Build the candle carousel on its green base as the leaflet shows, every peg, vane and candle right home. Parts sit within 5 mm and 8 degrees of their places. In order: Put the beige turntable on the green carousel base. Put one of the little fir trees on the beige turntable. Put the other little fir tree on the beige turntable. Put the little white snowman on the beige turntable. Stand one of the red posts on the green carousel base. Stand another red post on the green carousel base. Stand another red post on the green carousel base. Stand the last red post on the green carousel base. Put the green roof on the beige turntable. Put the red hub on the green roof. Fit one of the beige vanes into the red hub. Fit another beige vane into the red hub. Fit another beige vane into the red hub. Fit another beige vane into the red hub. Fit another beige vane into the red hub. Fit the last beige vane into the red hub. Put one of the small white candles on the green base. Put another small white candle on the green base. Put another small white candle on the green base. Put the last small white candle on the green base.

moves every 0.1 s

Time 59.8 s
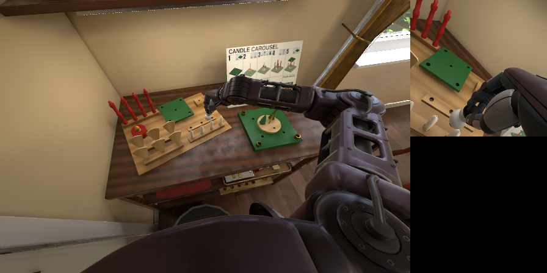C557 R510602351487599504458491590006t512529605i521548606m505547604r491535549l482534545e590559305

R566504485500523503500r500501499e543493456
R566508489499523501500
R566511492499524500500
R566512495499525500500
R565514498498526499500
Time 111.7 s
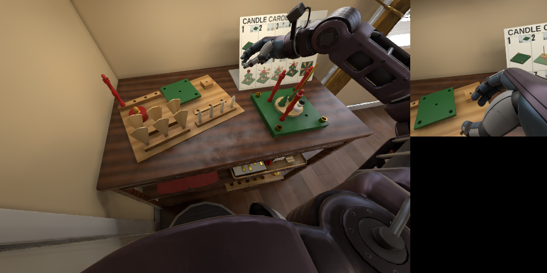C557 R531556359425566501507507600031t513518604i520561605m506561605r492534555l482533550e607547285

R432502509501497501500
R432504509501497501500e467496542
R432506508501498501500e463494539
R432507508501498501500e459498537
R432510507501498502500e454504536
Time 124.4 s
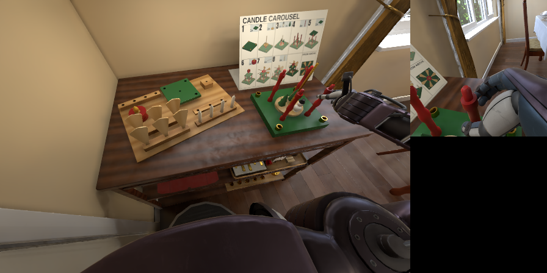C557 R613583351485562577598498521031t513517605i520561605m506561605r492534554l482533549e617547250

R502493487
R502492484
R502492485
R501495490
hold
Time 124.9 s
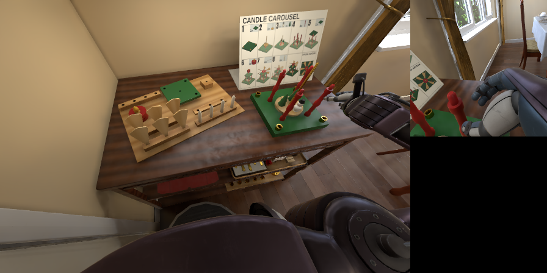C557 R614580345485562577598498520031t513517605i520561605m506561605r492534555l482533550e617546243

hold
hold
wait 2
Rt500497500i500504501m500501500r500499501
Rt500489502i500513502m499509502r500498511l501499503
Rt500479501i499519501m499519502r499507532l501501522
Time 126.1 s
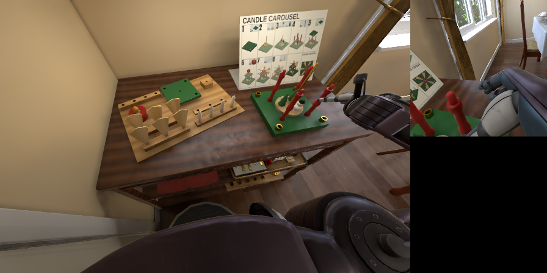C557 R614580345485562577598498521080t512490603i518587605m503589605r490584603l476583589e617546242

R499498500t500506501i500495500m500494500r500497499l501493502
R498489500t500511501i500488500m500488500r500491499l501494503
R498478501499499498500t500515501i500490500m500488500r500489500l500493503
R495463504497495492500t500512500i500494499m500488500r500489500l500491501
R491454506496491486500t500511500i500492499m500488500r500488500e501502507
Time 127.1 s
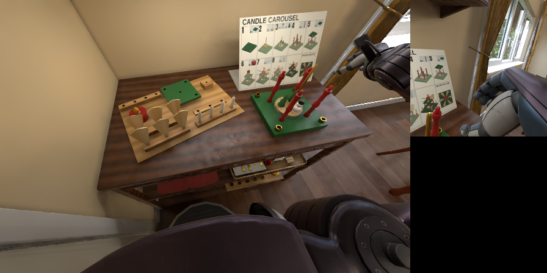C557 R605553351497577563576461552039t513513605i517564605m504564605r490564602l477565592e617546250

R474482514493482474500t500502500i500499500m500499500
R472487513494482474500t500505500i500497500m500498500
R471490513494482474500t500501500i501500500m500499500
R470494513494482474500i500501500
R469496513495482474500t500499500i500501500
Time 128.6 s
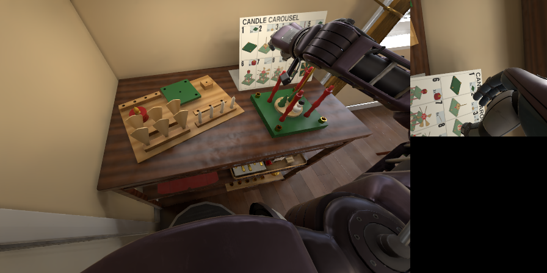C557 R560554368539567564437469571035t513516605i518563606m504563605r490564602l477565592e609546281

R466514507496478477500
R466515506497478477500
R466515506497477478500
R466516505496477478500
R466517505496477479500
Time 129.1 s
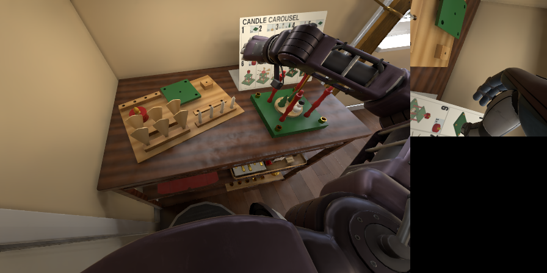C557 R544562372536556574409504541035t513516605i518563606m504563605r490564602l477565592e603546292

R466518505497476479500
R467518504497476479500
R466519503497476479500
R466519503496475480500
R467520503496475480500
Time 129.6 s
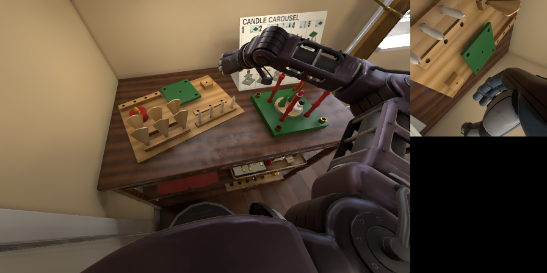C557 R527571375522551583408539500035t513516605i518563606m504563605r490564602l477565592e594546302

R468519503496475480500
R468520502496475480500
R468520501496474481500
R468521501495474481500
R469521501495474482500
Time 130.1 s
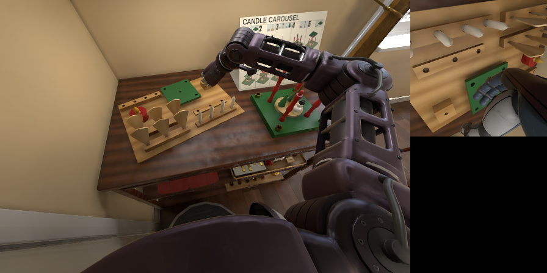C557 R511582376502554584434564460035t513516605i518563606m504563605r490564602l477565592e580546313

R469521501495474482500
R470521500495474482500
R470521500495474482500
R472520500495474482500
R473520499495474482500
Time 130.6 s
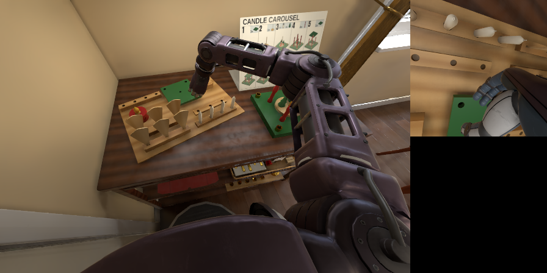C557 R496593377483564575480573434035t513516605i518563606m504563605r490564602l477565592e561546321

R475520499495474483500
R476519499495475484500
R480516499496478485500
R484513499496481487500
R488512499497483488500
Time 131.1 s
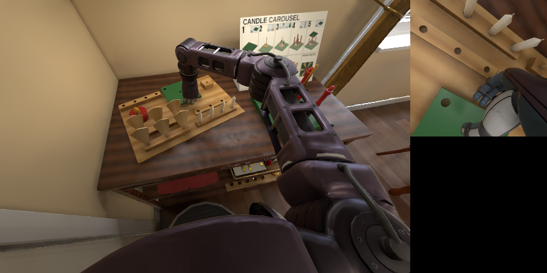C557 R486602376474575561525566429035t513516605i518563606m504563605r490564602l477565592e541548324

R491510499497485490500
R493508499498488492500
R495506499498491494500
R497504499
hold
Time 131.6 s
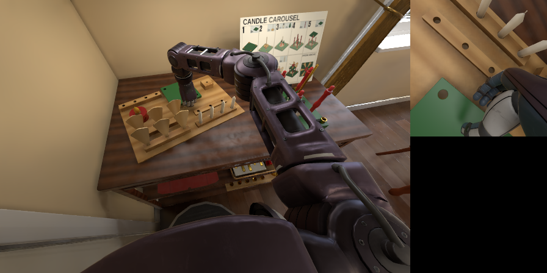C557 R484606376473580554543560432035t513516605i518563606m504563605r490564602l477565592e531547324

Re494485498
hold
hold
hold
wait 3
R500500498
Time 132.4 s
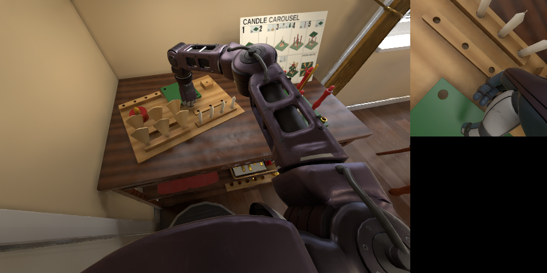C557 R484606376473580554543560432035t513516605i518563606m504563605r490564602l477565592e530543323

hold
hold
hold
R499504499
R499510500
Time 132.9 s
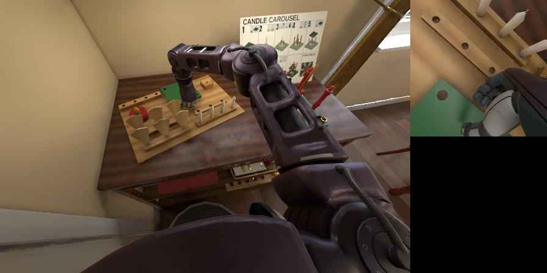C557 R484607376473580554543560432035t513516605i518563606m504563605r490564602l477565592e530543323

R498512501
R497510502501499499500
R496506503
R496502505t500506500i500494500m500495500r500495500l500494500
R496501506
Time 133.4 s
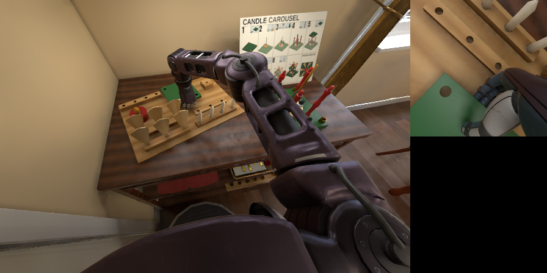C557 R483611378473580554544560433029t513518605i518560606m504560605r490561602l476562592e526547323

R496501506i500494500m500495500r500495500l500494500
R497500503t500500499i500499500m500495500r500494500l500495500
Rm500495500l500495500
Rm500495500r500494500l501495500
Rt500500501m500495500r500500499l501500500
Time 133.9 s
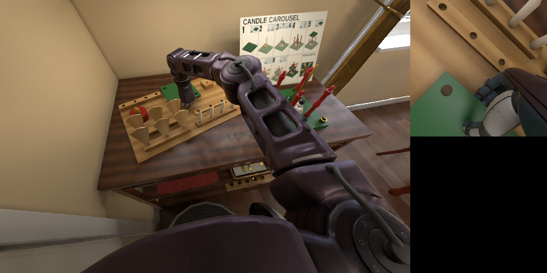C557 R482611379473580554544560433025t512518604i518558606m504553605r490555603l477555592e524548322

Rt500501501i500498500m499500500r500498499l501500500
Rt500506499i500496499m500500499
Rt501511498i500494499m500499499r500499500
Rt501513497i500494498m500497499r500498500
Rm500497499r500498499
Rt501512497i500493498m500495498r500497499
R500499499499500500500
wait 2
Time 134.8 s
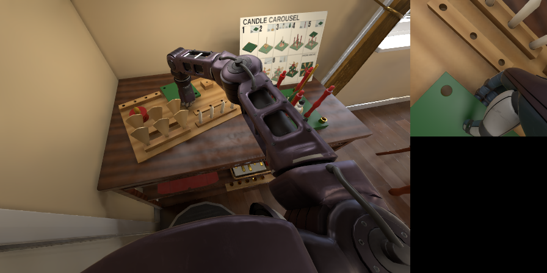C557 R482610379473580554543560433021t513520604i518555605m503552605r489555602l477556592e524548323

hold
R500500499503500503500t502521494i499490497m501494498r500497499
R500499499506500506500t503532488i499484495m501491497r500495499l500499500
R501498498509500510500t504533486i499482494m501490496r501495498
R501498498512500512500t504532486i499482494m500489495r501494498l500498500
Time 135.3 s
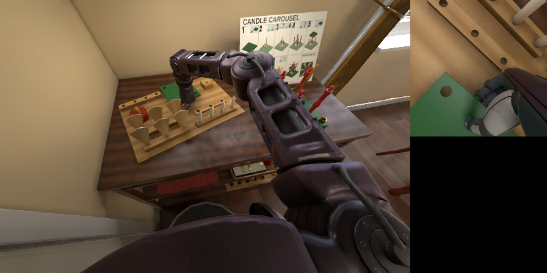C557 R482610379467573560538569438014t513525603i518553604m504551605r489554602l477555592e532546324

R501498498514500512500m500489495r501494498e535489501
R501496498515500511500m500489495l500498500
R501495497516500510500t503526488m501488495r500494498l500498500
R501494497516500510500t503527487i499483493m501486494l500498500
R500493497516500510500
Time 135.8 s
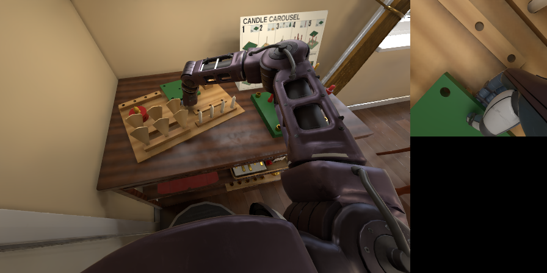C557 R482607379456547577523589460007t513529603i516549604m504548605r490550601l477553592e546541324

R500492498516500510500
R500488498514499509500
R500483498513499508500t502528486i503484494m500489495r500500501l500499500
R499479498512500507500
R499479498511500506500
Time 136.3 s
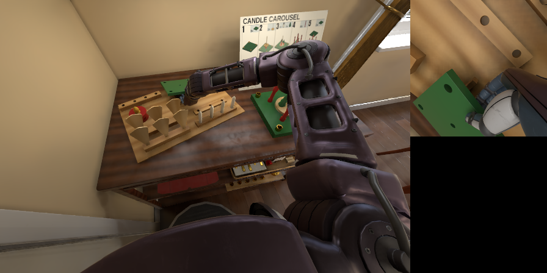C557 R482600379450520584510598482006t514529603i516548604m503546604r490548601l477551592e555541322

R499479499510500506500r500499500l500499500
R500479499510500506500
R500479499509500505500
R500478499508500504500
R499470499505500503500
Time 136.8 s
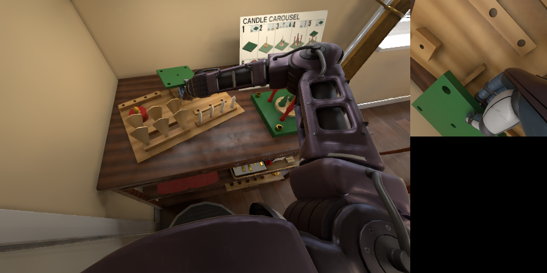C557 R482589379449503586501600497006t514529603i517548604m502546604r490547601l477550592e560541321

R500462499t500529485i499486494r500499500l500499500
R502452500e504468494
R504446501501500500500e507463491
R508443501i502485493r500498500l500499500
R513444502
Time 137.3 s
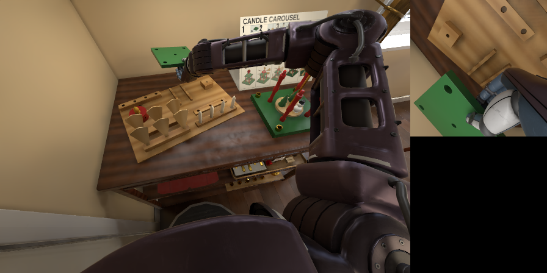C557 R484566379449501586500600499006t513529603i516548604m502546604r490546601l477549592e563526318

R520450504
R525457505t500529485i497487495r500497499l500499500
R526473505
R522486504
R512495502i499486494r501496499l500499500
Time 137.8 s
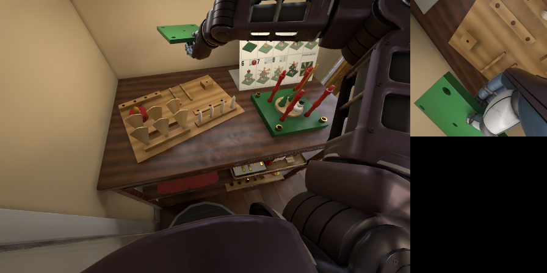C557 R495549382449501586500600499006t512528603i517548605m502546604r489546601l477548592e572519311

R504498500
hold
R499499499
hold
B499499496
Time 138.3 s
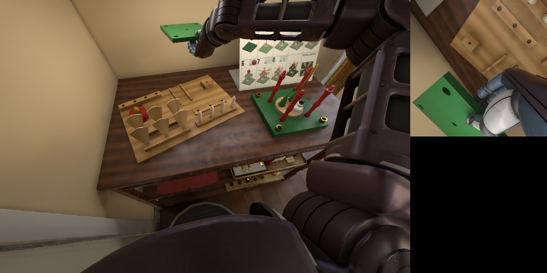C557 R496549382449501586500600499006t512528603i519548605m502546604r490546602l477547592e573519311

B497495486
Rr500495498l500499500 B494490472
R502498498501500501500 B491485457
B488482445
B485479435
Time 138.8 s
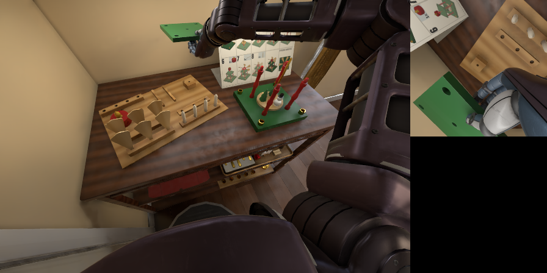C557 R497549382449500586500600500006t512528603i519548605m502546604r489545602l477546592e574519310

B483476428
B482475424
B483475425
Rr501494497l500499500 B484477429
B485479435
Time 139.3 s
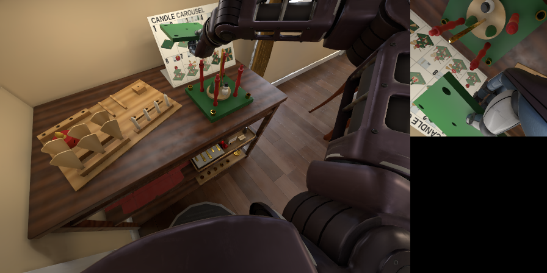C557 R496549382449500586500600500006t512528603i519548605m502546604r489545602l477546592e573519311

B488482445
B491486458
R498500500 B494490472
B497496488
hold
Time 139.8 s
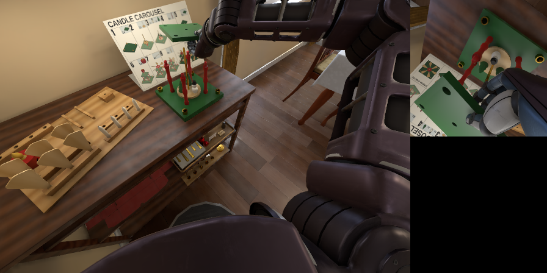C557 R496549382449500586499600500006t513528603i519548605m502546604r489545601l477545592e572519311

hold
hold
hold
hold
hold
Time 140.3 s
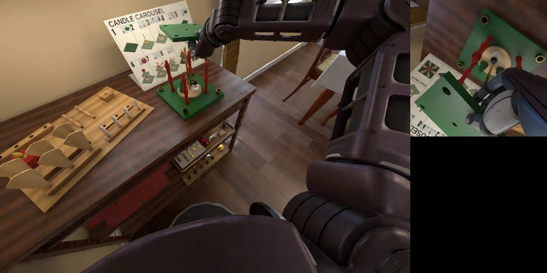C557 R497549382449500586500600500006t513528604i519548605m502546604r489545601l477545592e573519311

hold
R500499499502497500500
R502501499503494500500
R503505499504491499500
R503508498505488498500
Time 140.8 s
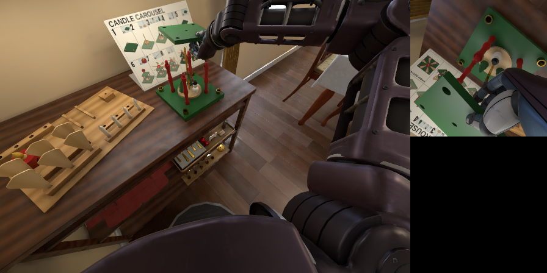C557 R497550382442497581501600503006t513528604i519548605m502546604r489545601l477545592e576521310

R501512497506487498500
R500515497506488498500
R499515496506490498500
R499512497505493499500
R498507497503496499500
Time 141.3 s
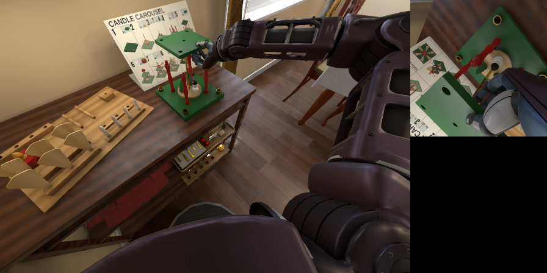C557 R497557381429493570502599512006t513528604i519548605m502546604r489544601l477545592e580526310

Rt500530485r502494497l500499500
hold
hold
R500499499
R500500499501501501500
R500502500501502501500
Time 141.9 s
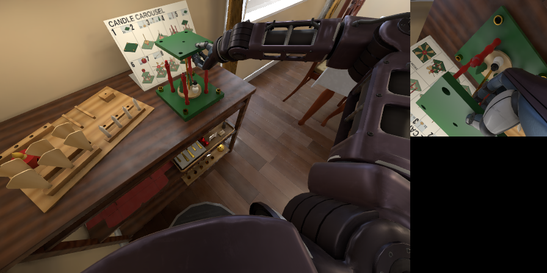C557 R497558381428493569503599513006t513528604i519547605m502546604r491544601l477544592e580527310

R499504500501502501500
R499506500
R499508499
R499511498
R499513498
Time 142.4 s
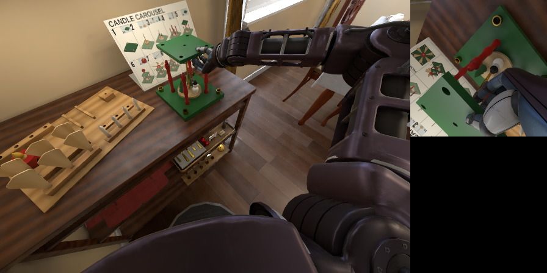C557 R497561381430492571502599514006t513528604i519547605m502546604r491544601l477544592e580530311

R499515499
R500516499
R500517499
R499513499
R499506499
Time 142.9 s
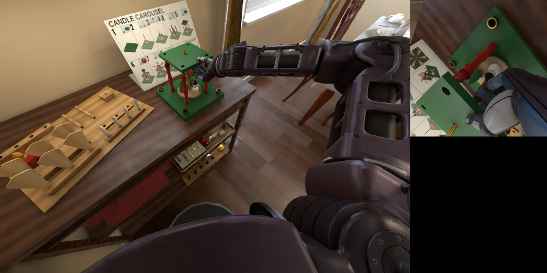C557 R497570381430492571502599514006t513528604i519547605m502546604r491544601l477544592e580535312

hold
hold
R499502498501500501500
R498505498
R498508498
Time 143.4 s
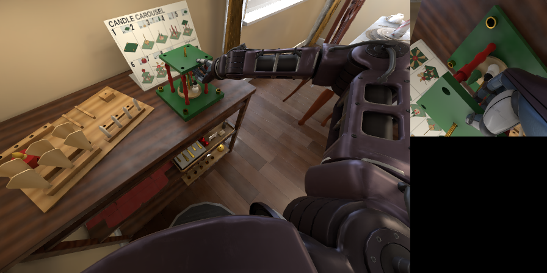C557 R497571381430491571501599514006t513528604i519547605m502546604r491544601l477544592e580537312

R499508499
R499508499501500500500
R500507499
R500508498
R500508498
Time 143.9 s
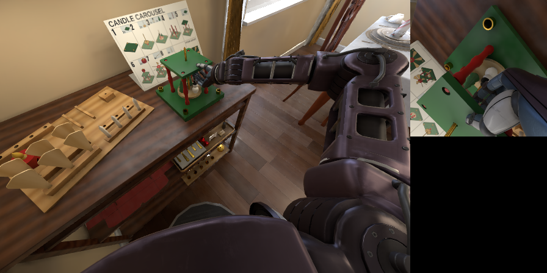C557 R497575381430491571501599515006t513528604i519547605m502546604r491544601l477544592e580540313

hold
hold
hold
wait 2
Rt499516494i499493497m501495498r500497498
R499499499t501500500i500499500m500499500r500499500
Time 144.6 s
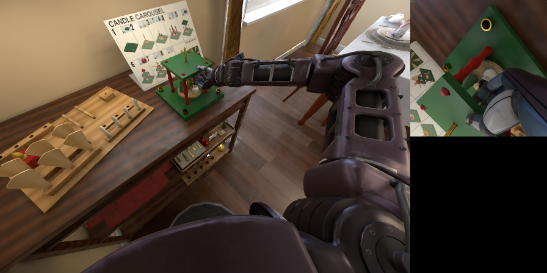C557 R497577381430491571501599515006t513528604i519547605m502546604r490544601l477544592e580541313

Rt500498500i500502500m500502500r500502500l500502500
Rt499497499i500505500m499505500r500505500l500505500
Rt499492499i500511500m500512500r500513501l500515500
Rt499493500i500512500m500513500r500511501
Rt500496501i499507501m500508501r500509501
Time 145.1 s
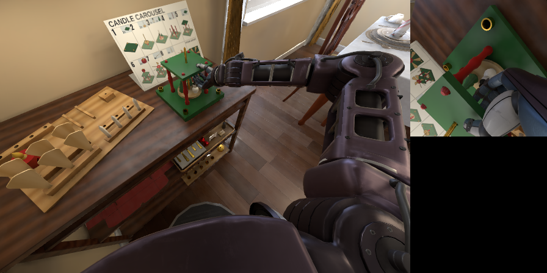C557 R496577381430490570501599515024t512520603i519557605m502556604r490555602l477556592e580541313

Rm501503501r499504500l500505500
R503500496i499499500
R508500490
R513496485r500501500
R515489482
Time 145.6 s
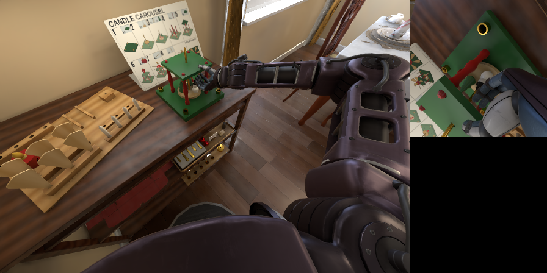C557 R499577378430490571501599515028t513519604i518559605m503560605r489559602l477561592e584541311

R510478480
R502468477
R494466472
R490473465
R489484465
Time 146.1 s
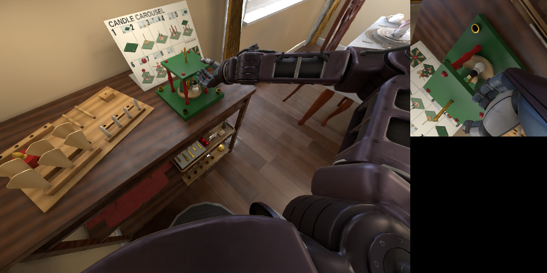C557 R500564365430490571501599515027t513519604i518559605m503560605r490560602l477561592e589535305

R491492471
R494497482
R497499491
hold
hold
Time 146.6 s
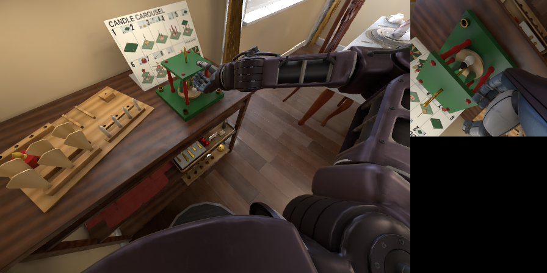C557 R498562357430490570501599515027t513519604i518559605m503560605r490560602l477561592e589534305

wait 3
R499500500
hold
hold
R498500499
hold
hold
B500501503
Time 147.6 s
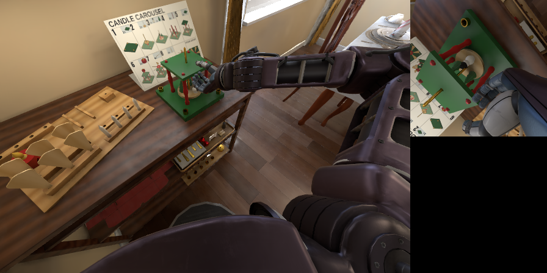C557 R498562357430490571501599515027t513519604i518559605m503560605r490560602l477561592e589534305

B501502510
B502504522
B503507534
B503509545
B504511555
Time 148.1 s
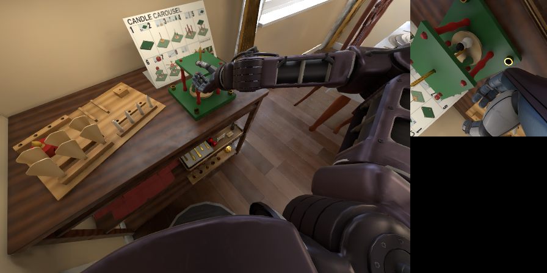C557 R498562357430490570501599515027t513519604i518559605m503560605r490560602l477561592e589534305

B505513564
B505514570
B505515575
B505516578
B506517581
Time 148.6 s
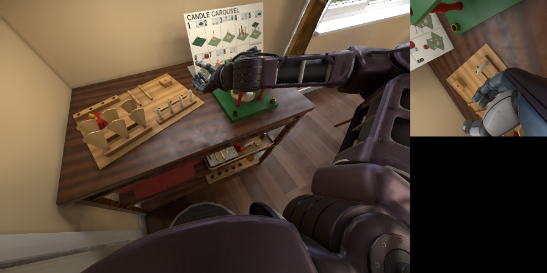C557 R498562357430490570501599515027t513519604i518559605m503560605r490560602l477561592e589534305

B506516580
B505516579
B505515575
R500499498 B505514568
B504512560
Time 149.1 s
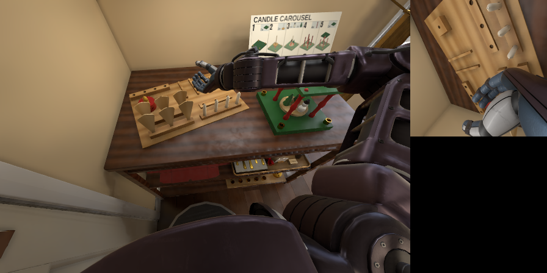C557 R498562357430490571501599515027t513519604i518559605m503560605r490560602l477561592e589534305

B504511552
B503509543
B502506531
B501503519
hold
